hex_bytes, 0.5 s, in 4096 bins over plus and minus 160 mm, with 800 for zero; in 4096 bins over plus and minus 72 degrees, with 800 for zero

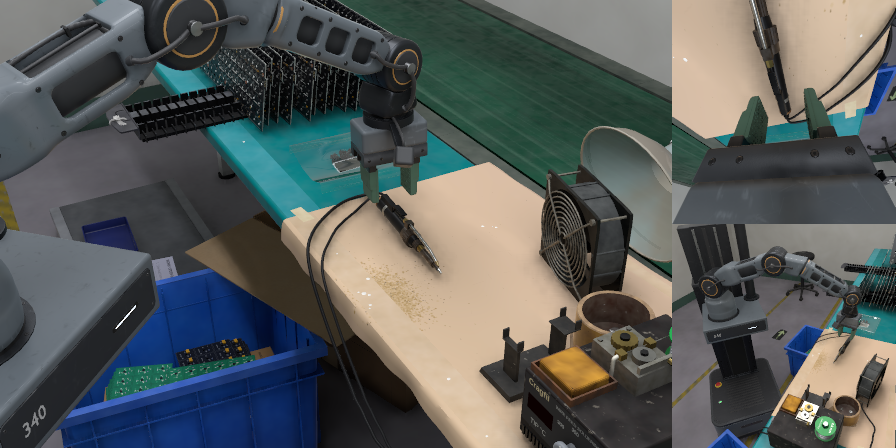R 51 619 1098, 1 100 -2, -95 0 -33, 47. Camera 685, -2 53 85, 100 4 0

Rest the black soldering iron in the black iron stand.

7F079E9D580D7FB801A4C
